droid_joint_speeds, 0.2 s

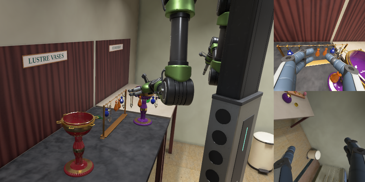R joints 57 -6 132 11 -104 17, 346 -597 1173, 46 -74 -50, 0 -56 83, 126, tips 0 -75 146, 12 74 147, -12 74 147. L joints -40 -24 109 128 15 -18, 466 61 1037, 90 22 -39, 26 -96 6, 30, tips 0 24 146, 12 -23 147, -12 -23 147. Torso joints 806. Base. Camera -439 933 1395, 68 -68 -27, -69 -72 6

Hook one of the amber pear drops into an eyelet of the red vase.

[0.00, 0.00, 0.00, 0.00, 0.00, 0.00, 0.00, 0.000, 0.000, 0.000, 0.000, 0.000, 0.000, 0.000, 0.000, 0.000, 0.48, 0.14, -0.48, -0.99, -0.63, 0.93, 0.76, 0.000, 0.000, 0.000, 0.000, 0.000, 0.000, 0.000, 0.000, 0.000, 0.000, 0.000, 0.000, 0.00]
